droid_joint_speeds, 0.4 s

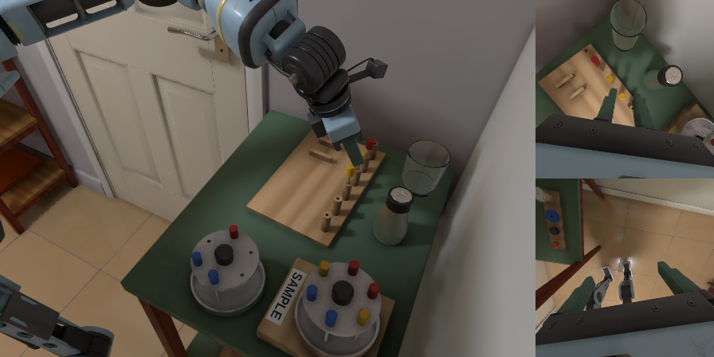R joints 20 -1 -15 114 0 -115 15, 359 -166 765, 0 0 -100, 0 -100 0, 110. L joints 122 40 -115 79 -98 60 -124, 658 317 987, 41 9 -91, 23 -97 0, 28. Torso joints 462. Base. Camera 564 -220 1474, -8 68 -73, 99 10 -1

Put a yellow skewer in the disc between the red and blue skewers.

[0.00, 0.00, 0.00, 0.00, 0.00, 0.00, 0.00, 0.00, -0.02, 0.00, 0.00, -0.01, -0.01, -0.02, 0.01, 0.74, 0.000, 0.000, 0.000, 0.000]
